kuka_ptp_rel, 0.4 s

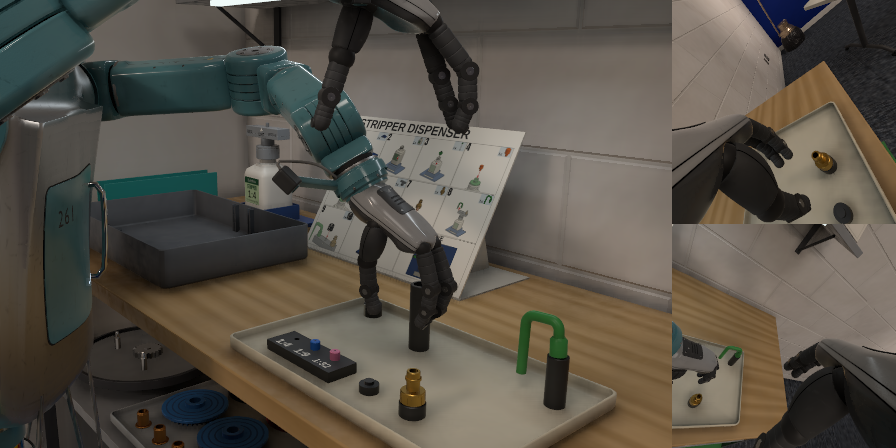R joints 122 61 -75 112 83 -94 50, 502 -281 334, 0 0 -100, 100 0 0, 96, tips 15 -12 123, 21 106 124, 4 106 125. L joints 107 -6 -101 74 69 -56 54, 540 -157 112, -1 1 -100, -81 59 1, 46, tips 15 -17 125, 24 -78 126, 7 -77 126. Torso joints 229. Base. Camera 396 -869 381, 10 97 -23, 100 -10 1

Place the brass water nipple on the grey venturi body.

R: PTP_REL {A1 -0.05, A2 -0.01, A3 -0.03, A4 -0.05, A5 -0.03, A6 0.05, A7 -0.04}
L: PTP_REL {A1 -8.18, A2 -7.22, A3 8.06, A4 -12.97, A5 -3.54, A6 -1.33, A7 -12.73}
L: GRIP(45.7)
